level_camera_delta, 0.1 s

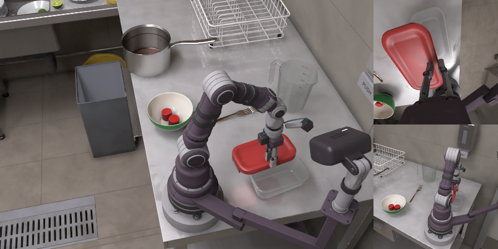R 218 891 669, 8 100 -5, 33 -7 -94, 11. Camera 1022, -1 75 67, 100 1 0

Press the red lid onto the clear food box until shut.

R521507481496500494489
